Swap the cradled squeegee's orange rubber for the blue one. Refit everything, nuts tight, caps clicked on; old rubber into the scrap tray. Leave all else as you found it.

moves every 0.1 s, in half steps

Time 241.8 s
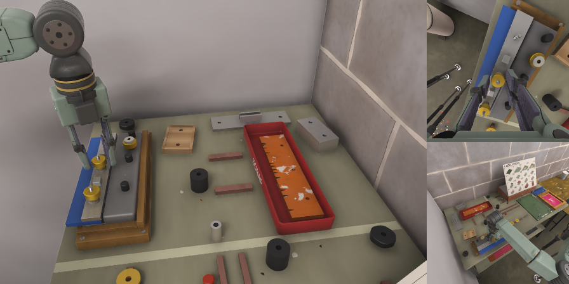C536 R443600380500600500587500549032e359544346

R500500500500398500486
R500500500500480500500
R500500500500572500500
R500502500500610500500
R500502500500618500500
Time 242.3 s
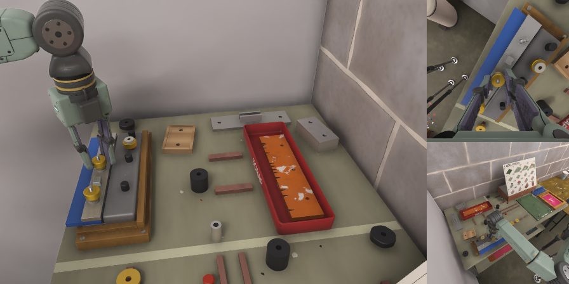C536 R443599380500600500578500562026e359546347

R500502500500618500500
R500502500500618500500
R501502502500620500500
R501502502500618500500
R501502502500616500500
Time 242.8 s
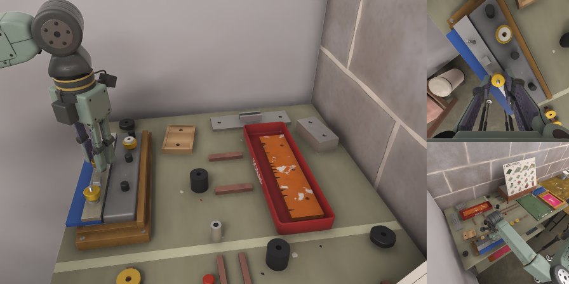C536 R443599380500600500590500456026e359553349

R501502502500616500500
R500502500500618500500e500500500
R500502500500616500500
R500502500500620500500
R500502500500618500500e500500500
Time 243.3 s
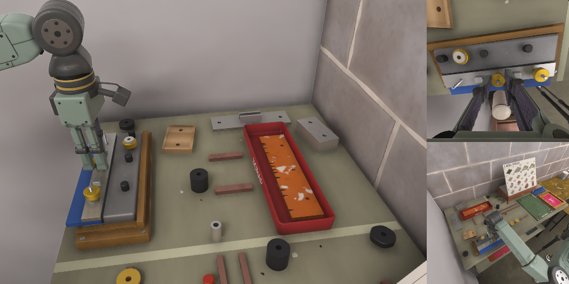C536 R443599380500600500488500401026e359556350

R500502500502616499500e499486496
R500502500502618499500
R500502500502620499500
R502502499500616500500e499494498
R502502499500620500500
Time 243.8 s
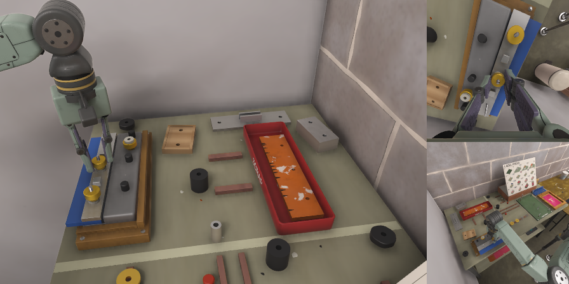C536 R443599380500600500410500456026e359555349

R500502500502620499500
R500502500502618499500e499492498
R500502500500618500500
R500502500500616500500e501506502
R500502500500610500500
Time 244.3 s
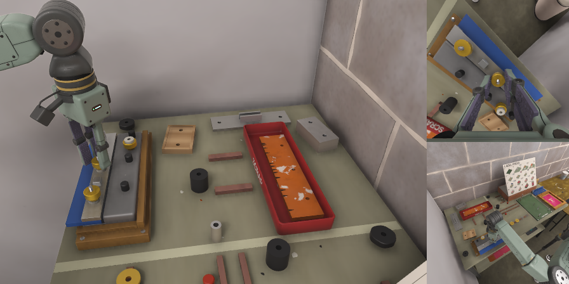C536 R443599380500600500428500570026e359555350

R500502500500570500500
hold
hold
R500502500500500500500
hold
R500502500500492500510
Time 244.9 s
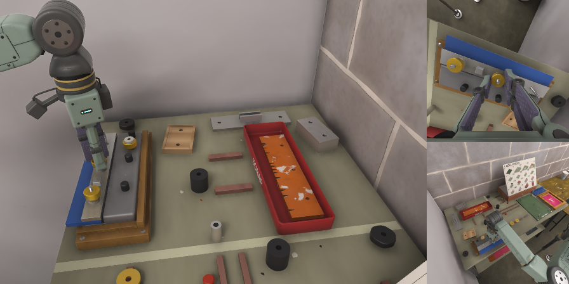C536 R443600380500600500454500589026e360556350

R500502500500452500506
R500500500500410500500
R500498500500390500500
R500498500500388500500
R501500502500386500500
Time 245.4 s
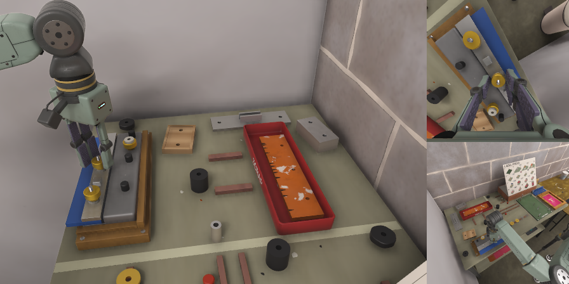C536 R443600380500600500409500541032e359552349

R501500502500388500500
R500500500500386500500
R500500500500386500500
R500500500500388500500
R500500500500388500500
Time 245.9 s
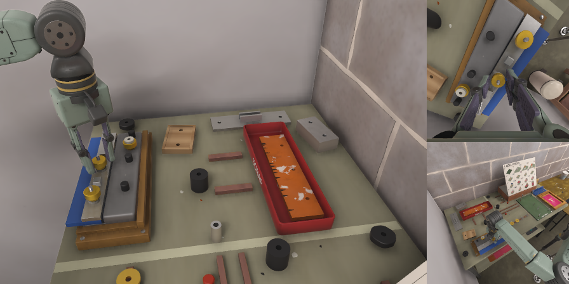C536 R443600380500600500427500432032e359546347

R498500501500386500500e499492496
R498498501500386500500
R500500500499388498500e499490496
R500500500500390500500e499506503
R500500500500388500500
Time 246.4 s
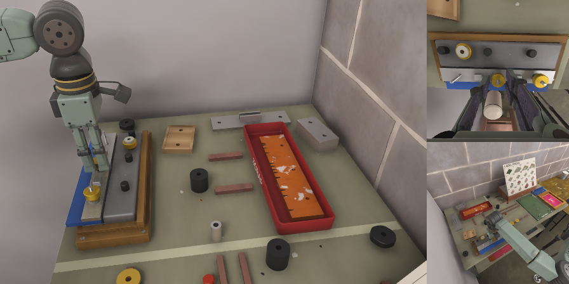C536 R443600380500600500525500403032e359544346

R500500500500388500500e500502500
R499500498500388500500e499508503
R500500500500386500500
R500500500500388500500e498502501
R499500498500388500500
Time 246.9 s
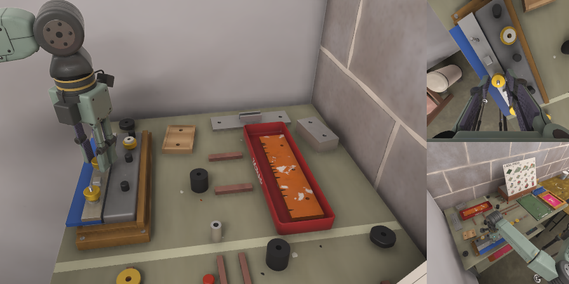C536 R443600380500600500597500474032e359544346

R499502498500386500500e500500500
R500498500500388500500e501506502
R500500500500388500500
R500500500500388500500e501504502
R502500499500388500500e499506503
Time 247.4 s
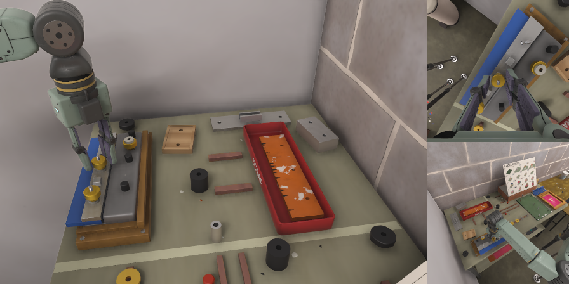C536 R443600380500600500569500572032e359544346

R502502499499386498500
R500500500500386500500
R500498500498396501500
R500498500500434500500
R500500500500478500500
